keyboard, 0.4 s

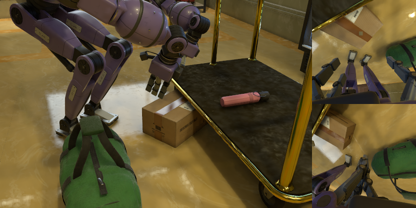R -7 486 1008, -26 90 34, -44 21 -87, 0. L 69 520 1290, -47 88 2, 11 8 -99, 128. Camera 878, 0 47 88, 100 1 0

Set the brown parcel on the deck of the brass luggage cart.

R> a7 f6 w1 L> a1 s1
